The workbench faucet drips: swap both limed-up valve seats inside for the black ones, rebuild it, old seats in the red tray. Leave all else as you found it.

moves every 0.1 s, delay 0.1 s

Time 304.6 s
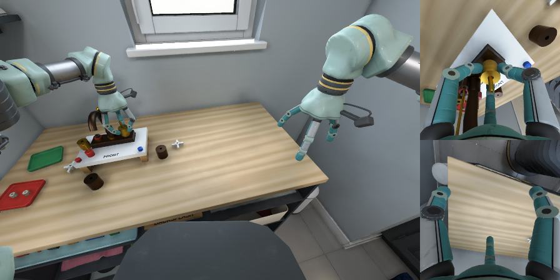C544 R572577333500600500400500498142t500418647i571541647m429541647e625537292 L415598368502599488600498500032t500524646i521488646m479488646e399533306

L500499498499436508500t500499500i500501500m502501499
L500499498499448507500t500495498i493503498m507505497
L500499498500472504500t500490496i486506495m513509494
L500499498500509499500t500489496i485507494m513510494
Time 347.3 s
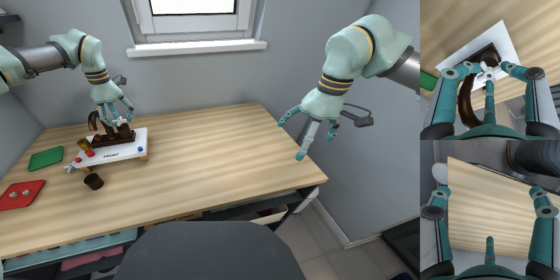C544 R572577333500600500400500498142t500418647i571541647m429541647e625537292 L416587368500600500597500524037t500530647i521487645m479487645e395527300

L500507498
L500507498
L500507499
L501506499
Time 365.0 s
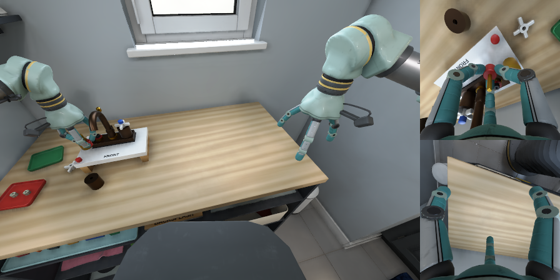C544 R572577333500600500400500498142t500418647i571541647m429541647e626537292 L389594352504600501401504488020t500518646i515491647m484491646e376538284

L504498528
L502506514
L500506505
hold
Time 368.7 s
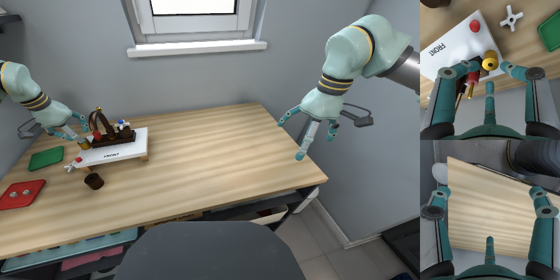C544 R572577333500600500400500498142t500418647i571541647m429541647e626537292 L379597355505598518405511471043t500530646i526485646m474485646e368544274

hold
hold
hold
hold
hold
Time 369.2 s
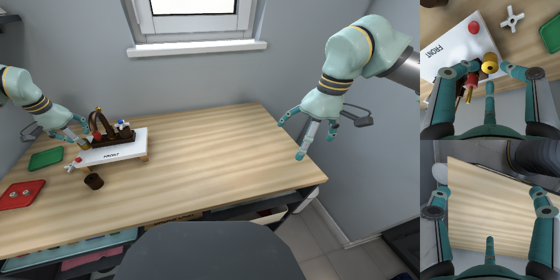C544 R572577333500600500400500498142t500418647i571541647m429541647e625537292 L379598355505598519405511470043t500530646i526485646m474485646e368545273

L500505498
L500512498
L500517497
L501517498t500496500i497502500m503502500
L501512498500501500500i496502500m504502500
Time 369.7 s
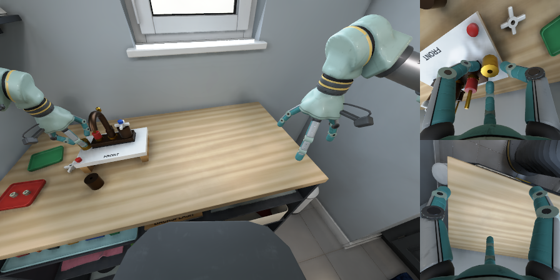C544 R572577333500600500400500498142t500418647i571541647m429541647e625537292 L378602355505598519405511470043t500529646i526485646m474485646e367547273

Lt500496500i496502500m504502500
Lt500496500i496502500m504502500
L501500499500501500500t500499500i499500500m501501500
L501499499500502500500t500497499i495503498m505503498
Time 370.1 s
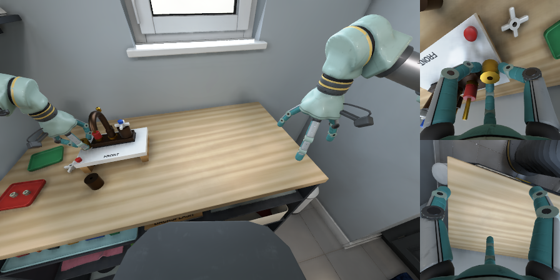C544 R572577333500600500400500498142t500418647i571541647m429541647e625537292 L378604355506598519405511471034t500525646i521488647m478487647e367548273

L501497499t500494497i491505496m509506496
L501485499t500493497m510506495
L501470500t500493497i491505496m510506495
L505452502499502501500m510505496
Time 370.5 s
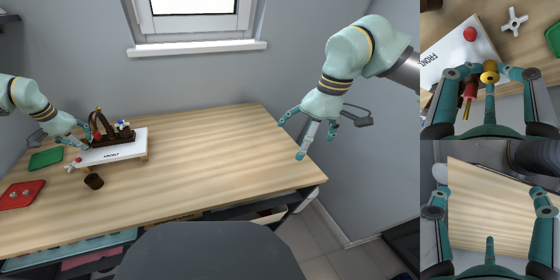C544 R572577333500600500400500498142t500418647i571541647m429541647e626537292 L379604355506598518404511472032t500524646i520488646m479488646e368547273

L511440506497504501500e515467518
L519436511493507501500t500492497i489506495m511506496
L526439516490509502500t500490496i488507494m512507494
L531458519488511502500t500489495i486508493m514508493
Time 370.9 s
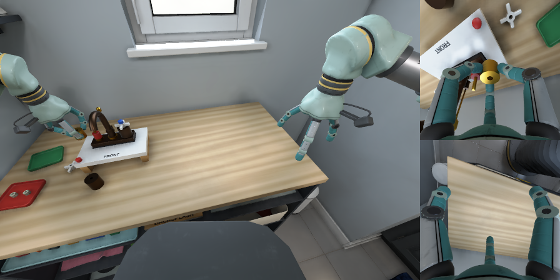C544 R572577333500600500400500498142t500418647i571541647m429541647e626537292 L381589356506599516404510475031t500524646i520488646m480488646e371540277

L531481519488511503500t500489496
L524506514491508502500m514508494
L514521507
L505526502
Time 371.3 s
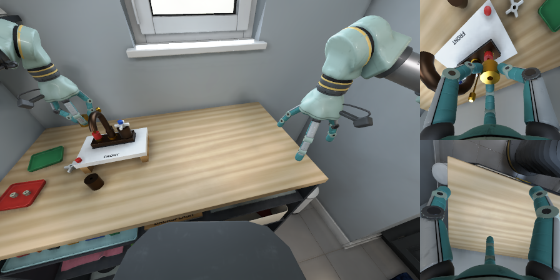C544 R572577333500600500400500498142t500418647i571541647m429541647e625537292 L390582362505600502401505486030t500523646i520489645m480488645e382532291

L501523499
L500515498
hold
hold
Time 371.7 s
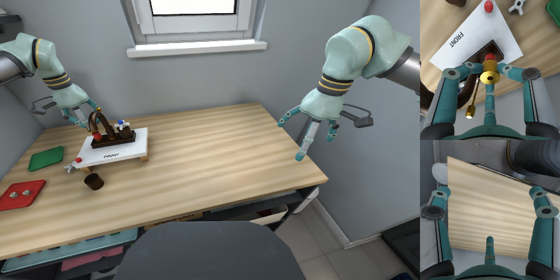C544 R572577333500600500400500498142t500418647i571541647m429541647e626537292 L390589362504600501401505487030t500523646i520489645m480488646e382535291

hold
hold
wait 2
L500499498501500500500
L500500497504500500500
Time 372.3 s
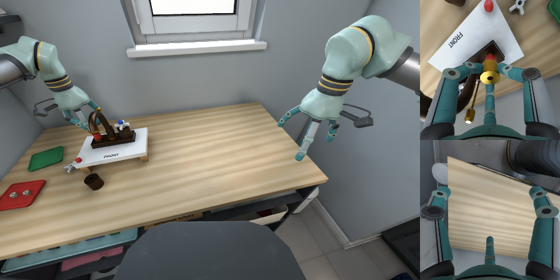C544 R572577333500600500400500498142t500418647i571541647m429541647e626537292 L390589362504600501401505486030t500523646i520489645m480488646e382536291

L500501497505500500500
L500503497505500499500
L500504497504500499500
L500506497503500499500
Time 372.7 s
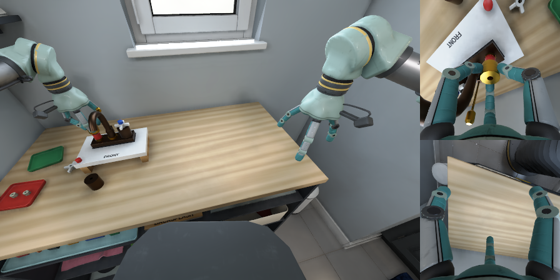C544 R572577333500600500400500498142t500418647i571541647m429541647e625537292 L390590362505600505401505487030t500523646i520489645m480488646e379537289

L501506498503500500500
L501498499500500500500t500489495i488508494
hold
L500498499498500500500
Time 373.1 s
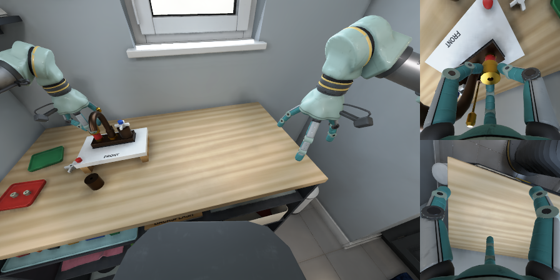C544 R572577333500600500400500498142t500418647i571541647m429541647e625537292 L390591362505600508401506487030t500523646i519489645m479489646e378538288

hold
hold
hold
hold
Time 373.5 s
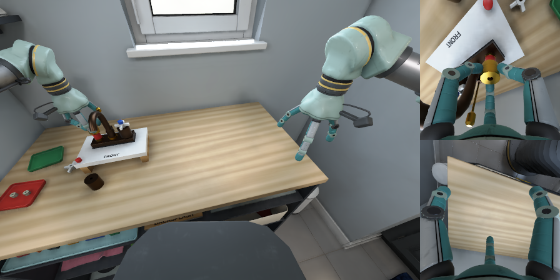C544 R572577333500600500400500498142t500418647i571541647m429541647e625537292 L390590362505600507401506487030t500523645i519489645m479488646e378537288

L500501499
L500504499
L500506499
L500508499
L500499499
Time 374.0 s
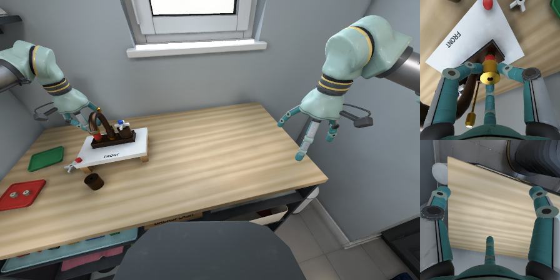C544 R572577333500600500400500498142t500418647i571541647m429541647e625537292 L390591362505600507401506487030t500523645i519489645m479488646e378538288

L500498499
hold
hold
hold
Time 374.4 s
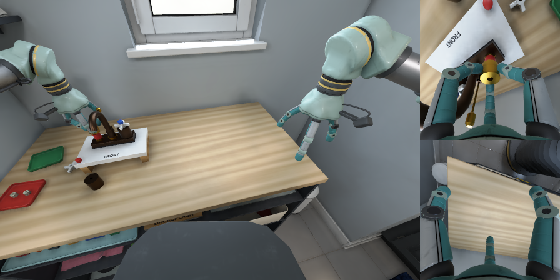C544 R572577333500600500400500498142t500418647i571541647m429541647e625537292 L390591362505600507401506487030t500523645i520489645m480488646e379537288

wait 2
L501501499
L501504499
L501506498
L500508498
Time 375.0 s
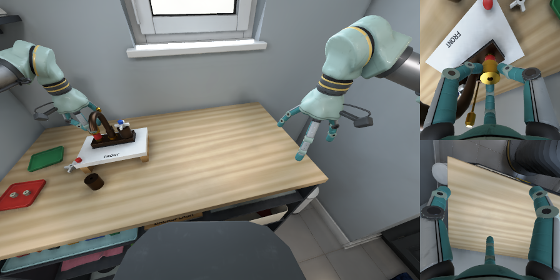C544 R572577333500600500400500498142t500418647i571541647m429541647e625537292 L390591362505600507401506487030t500523645i519489645m480488646e378538288

L500498499i489507495m515508493
hold
hold
hold
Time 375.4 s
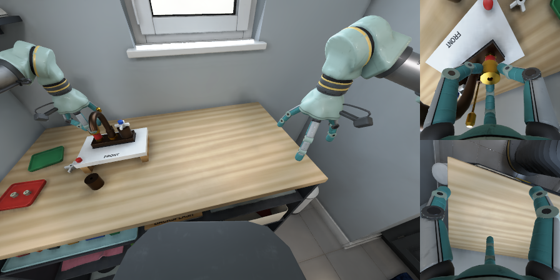C544 R572577333500600500400500498142t500418647i571541647m429541647e625537292 L390591362505600507401506487030t500523645i520489645m480488645e378537288

hold
hold
L501500498
L501502498
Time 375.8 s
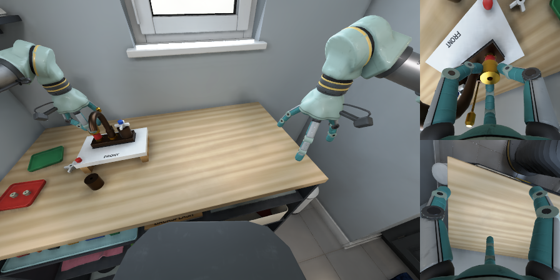C544 R572577333500600500400500498142t500418647i571541647m429541647e625537292 L390591362505600507401506487030t500523645i520489645m480488645e378537288

L500504498
L500507499
L500509499
L500498499
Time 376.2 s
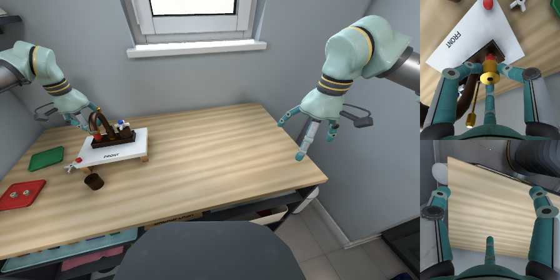C544 R572577333500600500400500498142t500418647i571541647m429541647e625537292 L390591362505600507401506487030t500523645i520489645m480488645e378538288

hold
hold
hold
hold
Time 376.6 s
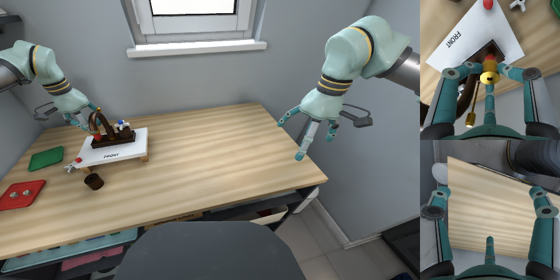C544 R572577333500600500400500498142t500418647i571541647m429541647e625537292 L390591362505600507401506487030t500523645i520489645m480488645e379538288

hold
L500500499
L500502499
L500505499
L500507499
L500509499
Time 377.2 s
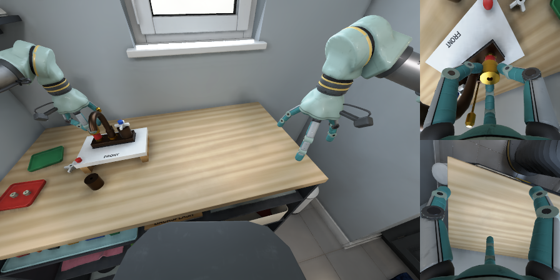C544 R572577333500600500400500498142t500418647i571541647m429541647e625537292 L390591362505600507401506487030t500523645i520489645m480488645e378538288

L500498499
L500498499
hold
hold
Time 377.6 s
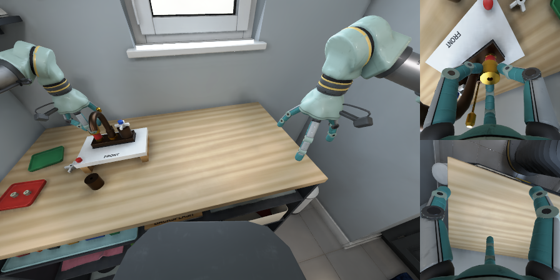C544 R572577334500600500400500498142t500418647i571541647m429541647e625537292 L390591362505600507401506487030t500523645i520489645m480488645e378538288

hold
hold
L500500498
L500503498
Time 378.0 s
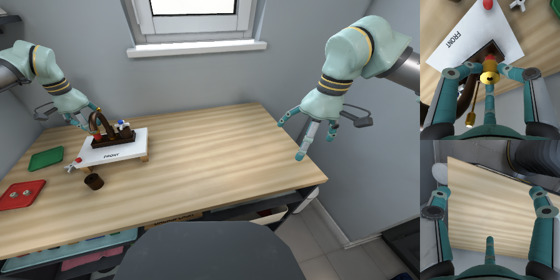C544 R572577333500600500400500498142t500418647i571541647m429541647e625537292 L390591362505600507401506487030t500523645i520489645m480488645e378538288

L500505498
L500507499
L500509499
L500498499
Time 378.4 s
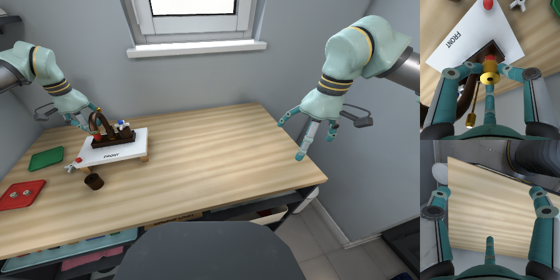C544 R572577333500600500400500498142t500418647i571541647m429541647e625537292 L390591362505600507401506487030t500523645i520489645m480488645e378538288

L500498499
hold
hold
hold
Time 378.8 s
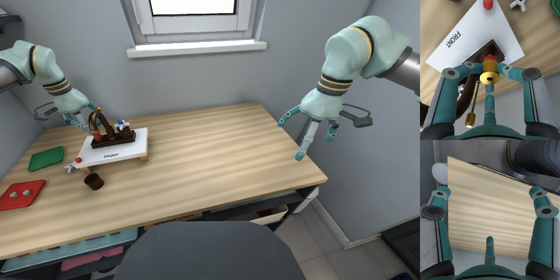C544 R572577333500600500400500498142t500418647i571541647m429541647e625537292 L390591362505600507401506487030t500523645i520489645m480488645e378538288

hold
L500500499
L500503499i488506496m513509494
L500505499
L501507498
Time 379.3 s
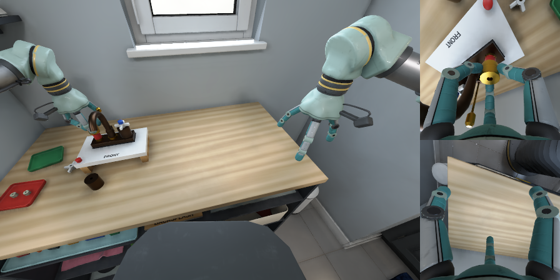C544 R572577333500600500400500498142t500418647i571541647m429541647e625537292 L390591362505600507401506487030t500523645i520488645m480488645e378538288

L500499499
hold
hold
L500499499i488508495m515509493
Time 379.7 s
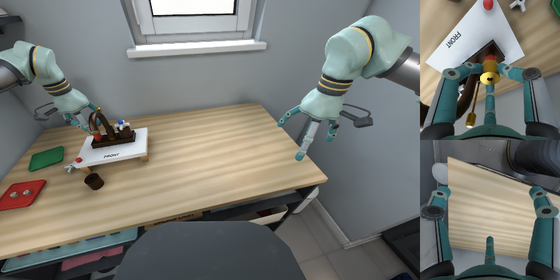C544 R572577333500600500400500498142t500418647i571541647m429541647e625537292 L390591362505600507401506487030t500523645i520488646m480488645e378538288

hold
hold
hold
L501495498
L501491498
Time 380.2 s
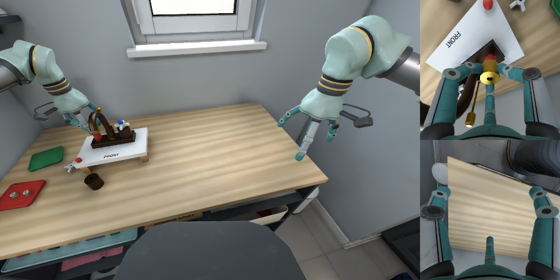C544 R572577333500600500400500498142t500418647i571541647m429541647e625537292 L390590362505600507401506487030t500523645i520488646m480488645e378538288

hold
L501492499
hold
hold
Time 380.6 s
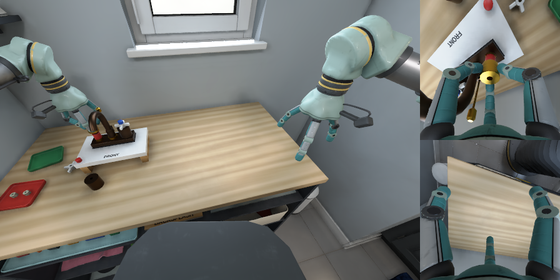C544 R572577333500600500400500498142t500418647i571541647m429541647e626537292 L390589362505600507401506487030t500523645i520489646m480488645e379537288

hold
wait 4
L500499498501500499500
L499500497503500498500
L499501496505500498500
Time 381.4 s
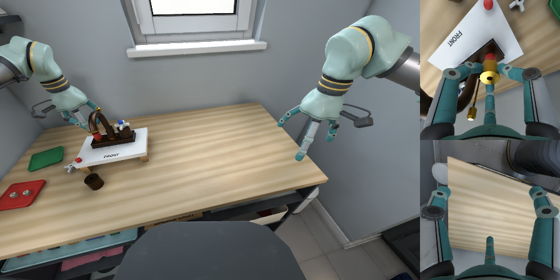C544 R572577333500600500400500498142t500418647i571541647m429541647e625537292 L390589362506600507401506487030t500523645i520489646m480488645e379537288

L499503497504500498500
L500504497503500498500
L500505498
L501506498502500499500
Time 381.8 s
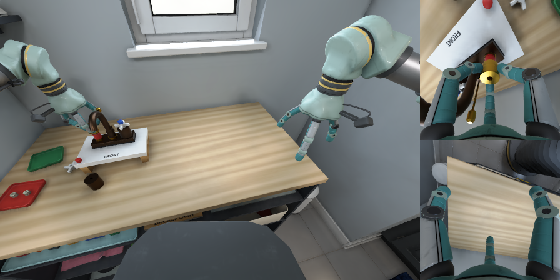C544 R572577333500600500400500498142t500418647i571541647m429541647e626537292 L390590362508599511401509487030t500523645i520489646m480488645e376539285

L501507498
L501507498
L500506498501500499500
L500506499
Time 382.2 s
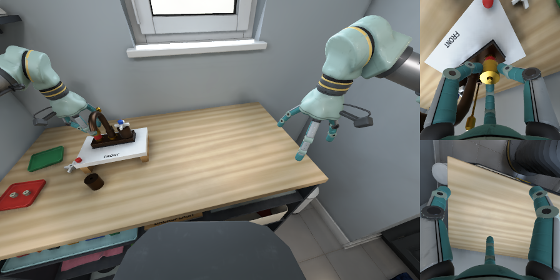C544 R572577333500600500400500498142t500418647i571541647m429541647e626537292 L390593361508599512401510487030t500523645i520489646m480488645e375540284

L500507499i487507494m514508493
L501507499
L501507499
L501506499
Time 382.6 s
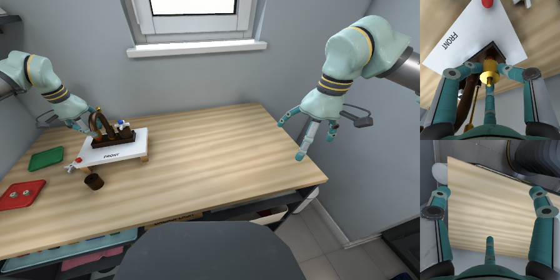C544 R572577333500600500400500498142t500418647i571541647m429541647e626537292 L390595361509599513401511487030t500523645i520489646m480488645e375542284

L500506498
hold
hold
hold
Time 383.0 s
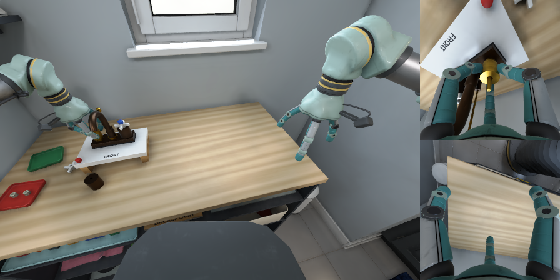C544 R572577333500600500400500498142t500418647i571541647m429541647e625537292 L390597361509599513401511487030t500523645i520488646m480488645e374543284

L500498499
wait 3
Lt500490496i487509493
hold
L500498498501505501500
L500498498502516502500
L500498498503522503500t500495498i493505497m508504497
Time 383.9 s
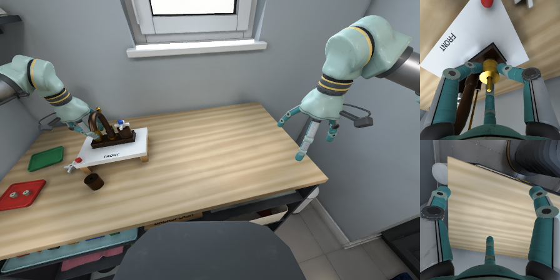C544 R572577333500600500400500498142t500418647i571541647m429541647e625537292 L390597362509599513401510488030t500523645i520488646m480488645e374543284

L500498499502519502500t500499500i499501500m501500500
L500498499500501500500t500501500i501500500m499499500
L500498499498475497500t500502500i502499500m499499500
L501499499496452494500
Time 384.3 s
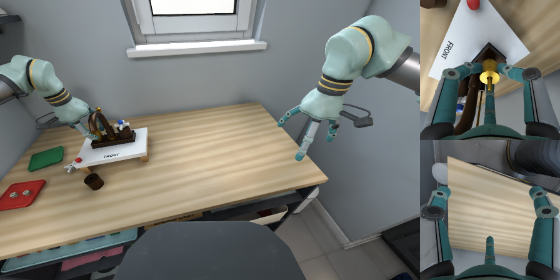C544 R572577333500600500400500498142t500418647i571541647m429541647e625537292 L390597361509599513401508506033t500524646i521487647m478487646e374543284

L501499499495437492500
L501499498495440492500t500501501i498502500m501501500
L500498498496458494500t500495499i491505497m507505497
L500499498499488498500t500490497i486509494m513508495
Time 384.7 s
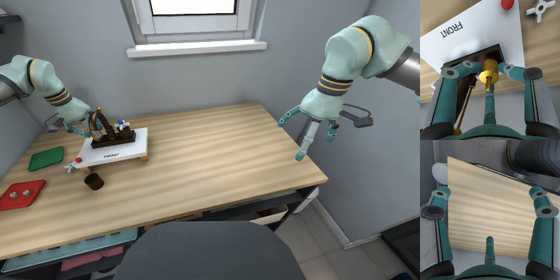C544 R572577333500600500400500498142t500418647i571541647m429541647e625537292 L390597362509599513412514454035t500525646i522487646m478487646e374544284

L500498499502523503500t500489496i484509492m515509493
L500498499505550507500
L500498499506567509500
L500498499505554507500t500495498i492505497m508504497
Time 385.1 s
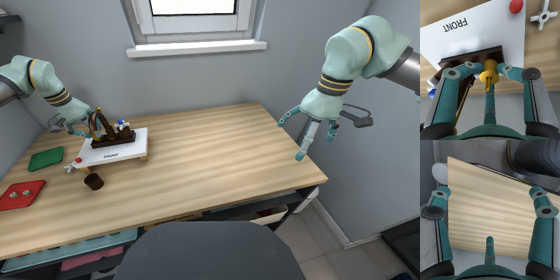C544 R572577333500600500400500498142t500418647i571541647m429541647e625537292 L390597361509599513407513465030t500523645i520489646m479488646e374544284

L500498499501514502500t500499500i500501500m501500500
L500498499498472497500t500501500i502499501m499499500
L500498499495442493500t500502500i503499501m499499500
L501498499495439492500t500497499i495502498m505503498
